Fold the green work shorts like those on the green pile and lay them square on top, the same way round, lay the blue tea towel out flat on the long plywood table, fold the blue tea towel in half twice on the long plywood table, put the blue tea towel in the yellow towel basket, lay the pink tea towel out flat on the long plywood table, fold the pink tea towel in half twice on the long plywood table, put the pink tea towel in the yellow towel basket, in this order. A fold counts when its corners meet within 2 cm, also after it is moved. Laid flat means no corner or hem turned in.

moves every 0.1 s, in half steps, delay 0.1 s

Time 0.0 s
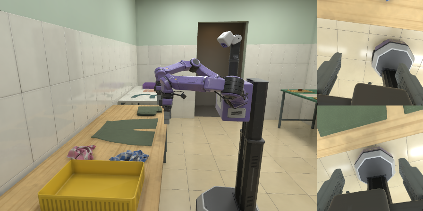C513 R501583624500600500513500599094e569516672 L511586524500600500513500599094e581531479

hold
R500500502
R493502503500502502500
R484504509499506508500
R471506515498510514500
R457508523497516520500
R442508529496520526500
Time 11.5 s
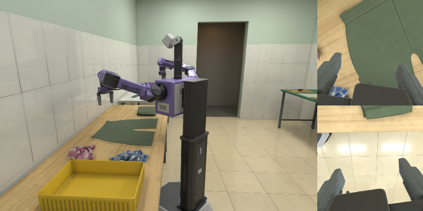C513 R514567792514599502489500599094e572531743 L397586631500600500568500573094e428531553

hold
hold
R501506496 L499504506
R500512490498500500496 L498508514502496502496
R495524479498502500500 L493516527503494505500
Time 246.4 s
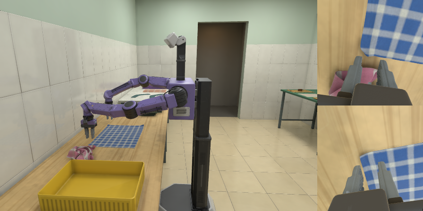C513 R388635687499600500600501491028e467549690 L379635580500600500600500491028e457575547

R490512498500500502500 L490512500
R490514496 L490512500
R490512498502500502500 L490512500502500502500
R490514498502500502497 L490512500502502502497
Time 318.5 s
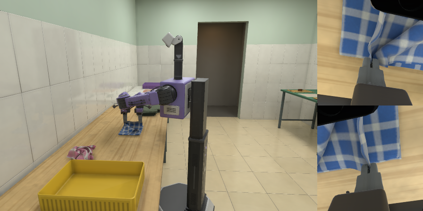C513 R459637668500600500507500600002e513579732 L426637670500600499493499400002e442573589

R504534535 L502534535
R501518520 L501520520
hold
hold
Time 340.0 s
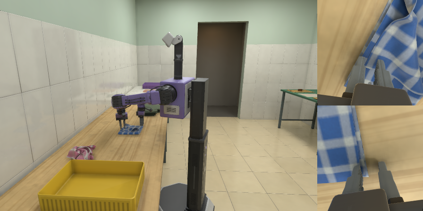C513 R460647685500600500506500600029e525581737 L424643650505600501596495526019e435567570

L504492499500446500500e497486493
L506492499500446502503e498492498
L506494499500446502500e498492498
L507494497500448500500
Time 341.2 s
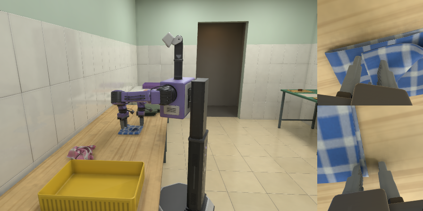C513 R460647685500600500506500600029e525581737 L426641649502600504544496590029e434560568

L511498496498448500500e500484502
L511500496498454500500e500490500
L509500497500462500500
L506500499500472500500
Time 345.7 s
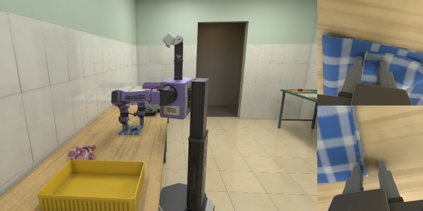C513 R460647685500600500506500600029e524581737 L428649649500600504508496600027e434561569

L499506496
hold
L499506496500500500496
L499506494
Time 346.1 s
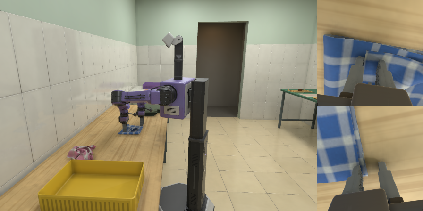C513 R460647685500600500506500600029e524581737 L428649648500600504508496600021e434561569

hold
hold
L501504496500500500497
L499506494
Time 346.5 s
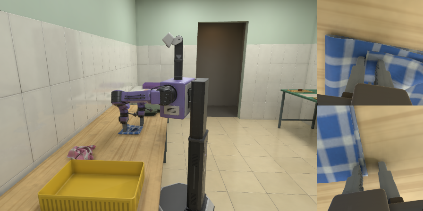C513 R460647685500600500506500600029e524581737 L428649648500600504508496600018e434561568

L499506494
hold
L499506496498500500496
L499506496
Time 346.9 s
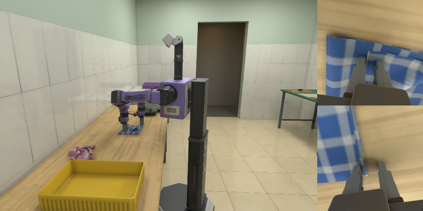C513 R460647685500600500506500600029e524581737 L428649647500600504508496600015e434561568

L499506496
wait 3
L499504496
R500498500 L499500496
R500494502 L499494496
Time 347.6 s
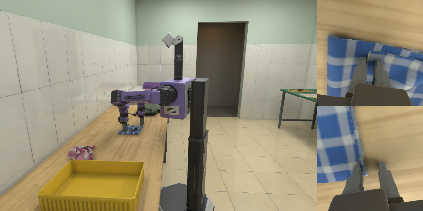C513 R460647685500600500506500600029e524581737 L428649647500600504508496600015e434561568

R499490504 L500488498500500500504
R499486504 L500480500
R501484506 L500474500500502500504
R501482504 L500474500500512500500
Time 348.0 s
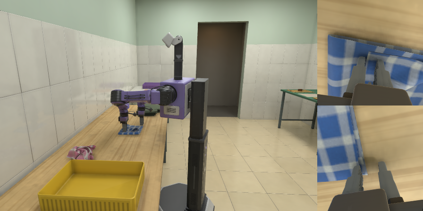C513 R460646685500600500506500600029e525580738 L428647647500600504508496600019e434559567

R502482502 L500478500500524500500
R502482498 L498482500500536500500e499502492
R503482496 L498486498500544500500e499508494
R503482494 L496488497500548500500e499510492
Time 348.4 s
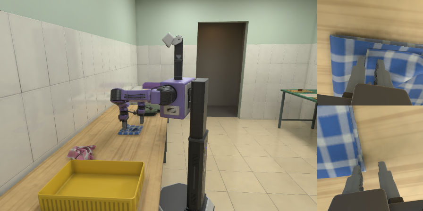C513 R460643685500600500506500600029e525579738 L428644647500600504518496598019e434558566

R505482493 L496488497500550500503e499506492
R506482491 L495488495500550500500e499506492
R506482489 L495490495500550500500e499506492
R506482489 L495490495500550500500e500506490
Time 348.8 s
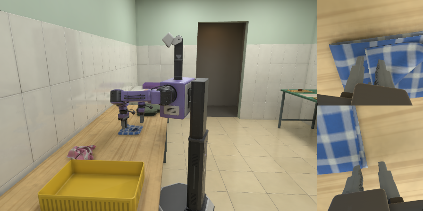C513 R461640684500600500506500600029e525578738 L427641646501600504546496589022e434560565

R506482487 L493490493500550500500e500506490
R509482485 L493492493500548500500e500506490
R509482485 L491492492500548500503e500506490
R509484483 L491492492500550500500e499508492
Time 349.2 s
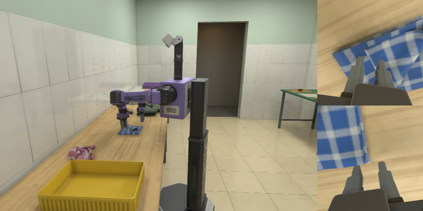C513 R462637682500600500506500600029e524577739 L426640645502600503568496574023e434560563

R509484483 L491492492500550500500
R507486483 L493494491500550500500
R507486483 L493494491500550500500
R507488481 L493494491500550500500
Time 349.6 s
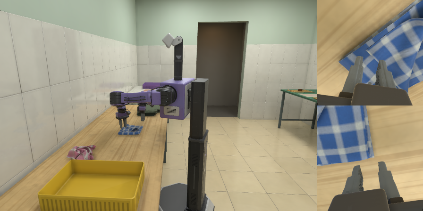C513 R463635680500600500506500600029e523576738 L425639644503600503585496553025e433561562

R506488479 L491496490498550500500e501510494
R506488479 L491496490498550500500
R504490478 L493498491500550500503
R504492478 L495498491500550500500
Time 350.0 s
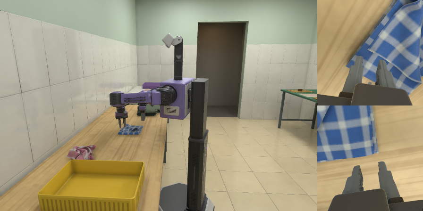C513 R464633677500600500506500600029e522575738 L424638643504600501595496532025e434562561

R502494478 L495498491500548500500
R502496478e487506492 L497498491500548500500e501512494
R500496478 L497498491500550500500
R500498478 L497500491500550500500
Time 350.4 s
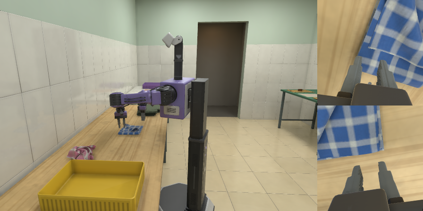C513 R464632674500600500506500600029e519575737 L423638641504600500600496505028e434563560

R498500477500502500500 L497500491502550502500
R496500475 L497500491502550502500
R495500471 L499500494502550502500e502514490
R495502469500502498500 L499500494502550502500
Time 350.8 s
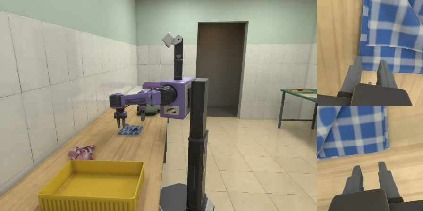C513 R464632670500600500507500600029e517576735 L423638640503600500598497478028e434564559

R496502467 L499500494502550502500
R494502464502502500500 L497500491502550502500
R494502462e470508477 L499500492502550500500
R493504460502502500500e468510474 L499500492504550501500
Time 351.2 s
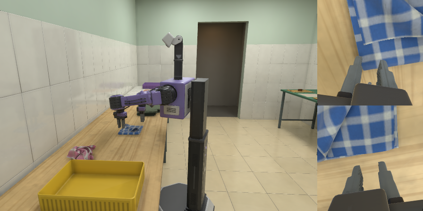C513 R463632664500600501508499600029e511576732 L423638639502600500587498450028e434566557

R493506458 L499500492504550501500
R491506456 L499500492504550503500
R492506454 L497502491502550502500e502510488
R490506452502500500500 L499502492502550502500e502512488
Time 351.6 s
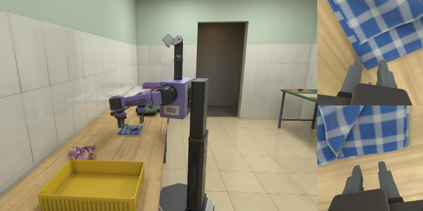C513 R462633658500600502509498600029e506577727 L422638638502600501570500429028e434568555

R490506452502502500500 L499502492502550502503e504518489
R490508450 L499502492502550502500
R489508447e464508459 L499502492502550502500
R489510445e465510457 L499504492502550502500
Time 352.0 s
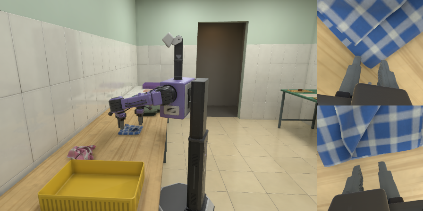C513 R460634650501600503509497600029e500577722 L422638636501600502548501412031e435570553

R487510445502502500500e465514453 L499504492502550502500
R487510443 L499502492504550503500
R485512443 L499502492504550503500
R487514443 L499504492504550501500
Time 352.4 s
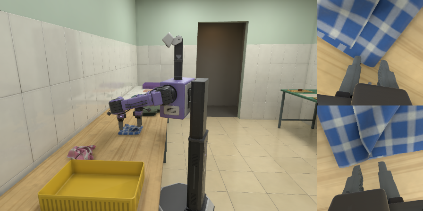C513 R459636643501600503510497599029e496579716 L422639635500600503526502404031e435571552

R487514445 L499506494502546500500
R488512451e477510456 L499504494502540500500
R489510460500502500500e482510462 L499504494502534502500
R493508470 L501502496502526502500
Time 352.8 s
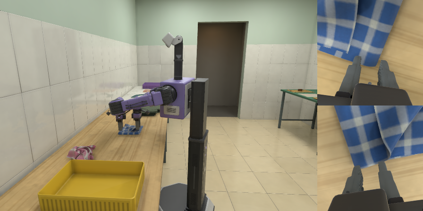C513 R456638634501600504510496599029e491579709 L422639634501600504501504400031e435572550

R495504479
L500500500500510500500
L500500500
hold
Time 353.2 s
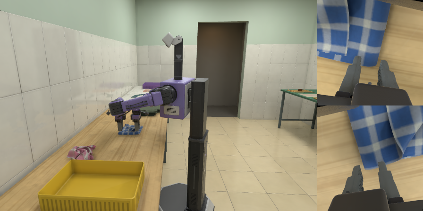C513 R455639630501600504511496599029e489580705 L422640633500600505490505401031e436573549

hold
R500500500
hold
R500502500500500500505 L500500500500500500503
R500504500502498500500 L500504498502498500500
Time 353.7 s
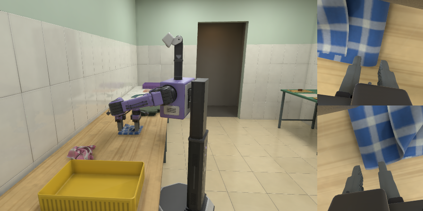C513 R455639630501600504511496599032e489580705 L422640633501600504489505401031e436573549

R498510500504498501500 L498508498
R498512498504496501500 L499512496502496500500
R498514498504496501500 L497512495504496501500
R500516498504498501500 L497514495e506516489
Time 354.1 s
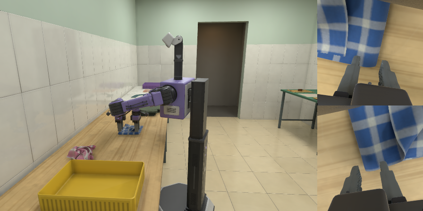C513 R455640630500600506510494599034e489581704 L422641633501600505490505401034e436573549

R500516498504498501500 L497512495504498499500e506516489
R500516498504498501500 L497512495504498499500
R498514498504496501500 L497514493504496499500
R498514498 L499514496
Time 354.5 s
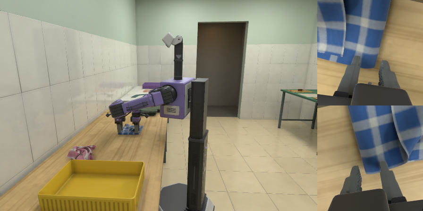C513 R455643630500600508509492599034e488581702 L421643632501600508491508401034e437575547

R498514498 L500514498
R500514500e503514494 L500514500
R500514500 L500514500
R502514500 L500512500
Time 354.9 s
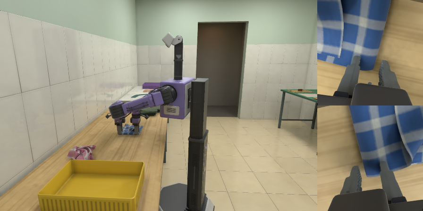C513 R455645629500600509507491599034e488582701 L421645632501600509492509401034e437576546

R500514500 L500512500
R500514500 L500512500
R500514500 L500514500
R500514500 L500514500
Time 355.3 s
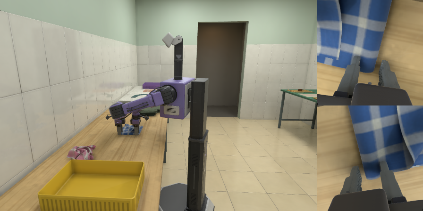C513 R455647629500600509507491599034e489584701 L421647632501600509493509401034e437577546

R500514500 L500514500
R500512500 L500514500
R500512500 L502512500
R500500500 L500496500
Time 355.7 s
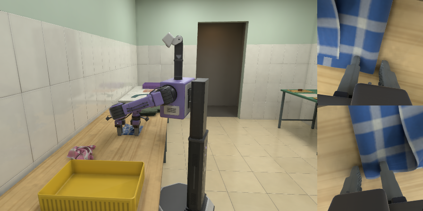C513 R455649629500600509507491599034e489585701 L421649632501600509493509401034e437578547

hold
hold
L500498500
hold
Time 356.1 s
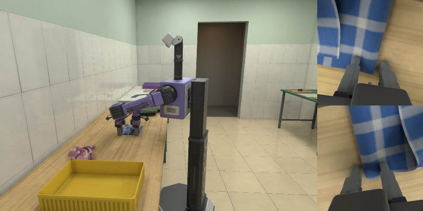C513 R455649629500600509507491599034e489584701 L421649632501600509493509401034e437577547

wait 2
R500502502 L500502500
L500504500
L500506500
R500504500 L500508502
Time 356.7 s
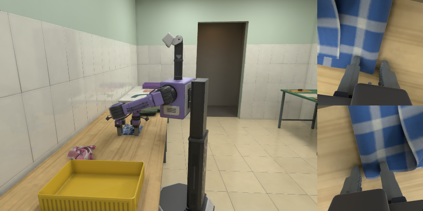C513 R455649629500600509507491599034e489584701 L421649632501600509493509401034e437577547

hold
R500504502500500500496 L500508502500500500496
R499502504498500500500 L500506502498500500500
R501502506498500500493 L501504504498500500495
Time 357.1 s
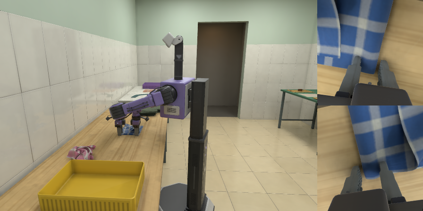C513 R455649629500600509507491599030e489584701 L421649632501600508493508401031e437577547

R501504506 L501504506
R501504506500500498495 L501504506500500500494
R501504506502500498500 L501506506502500500500
R499504508504500499494 L501506506504500501495
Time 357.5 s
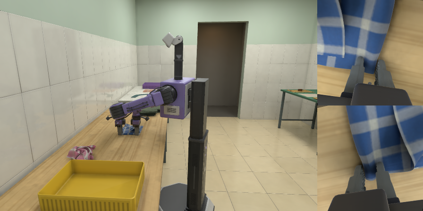C513 R455648630500600508508492599022e489584702 L421649633501600508492508401022e437577548

R499504508 L501506506504500499500
R499504508504500499500 L501506506504500499500
L499506506
R500500500500500500500 L498500500500500500500
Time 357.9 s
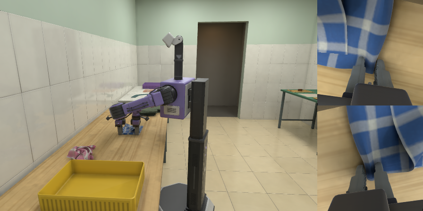C513 R455648631500599510507490599018e489584702 L421649634501599511492511401019e437578547

hold
hold
L500502500
hold
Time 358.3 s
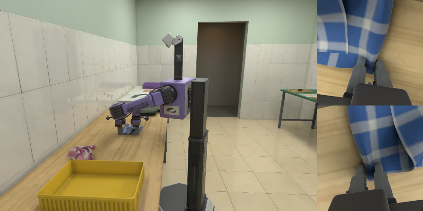C513 R455648631500599510508490599017e489583701 L421649634501599510492510401018e437577547

hold
R498504500496500499500 L500504500496500501500
R498504500492500501500 L500504500492500501500
R500504500484500501500 L500504500484500501500
R500502500477500502500 L500504500475500502500
R500502500469500503500 L500504500469500503500
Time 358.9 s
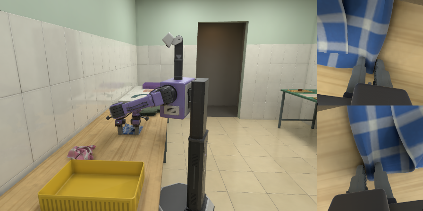C513 R455648631500600507508493599017e490584703 L421649634500600507492507401018e437577549

R500502500465500502496 L500504500463500502495
R500502500461500503500 L500504500461500501500
R500504502461500503500 L500506500459500503500
R498504502461500503500 L500506500461500503500
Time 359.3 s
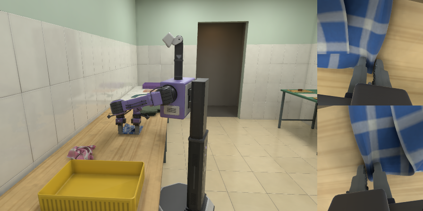C513 R455648631498599488508513599014e497588712 L421648634499599488492488401015e435573562

R498506500465500502500 L500506498465500502500
R498508500473500502500 L500506498473500502496
R498502500506500499500 L498502500506500499490
L498504500514500498505
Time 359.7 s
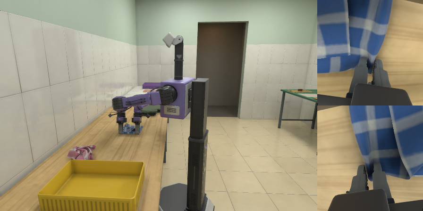C513 R455647631497596472507528596013e502590716 L421648634497596472493472404013e435571570

L496500499514500498511
hold
L500502502502500500500
hold
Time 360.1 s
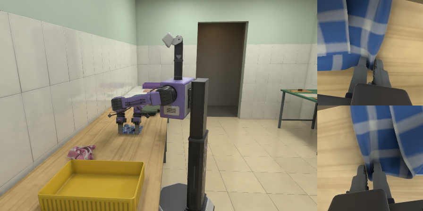C513 R455647631498598478508522597014e499588715 L421648634498598478492478403014e435571567

hold
hold
R499502496500500500507 L500502500506500499500
R499502494 L500502500512500500500
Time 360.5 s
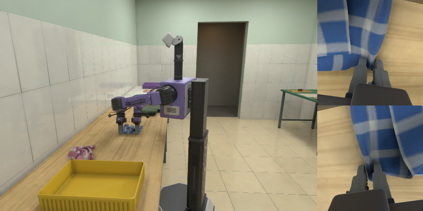C513 R455647631498598478508522597014e499588715 L421648634498598478493478403014e435571566

R499504494510500500500e485500481 L498504500521500497500e502516454
R499506496523500498500 L500506500529500497500
R501508496535500498500 L500506500537500496500
R500508498541500497500 L500506500541500497500
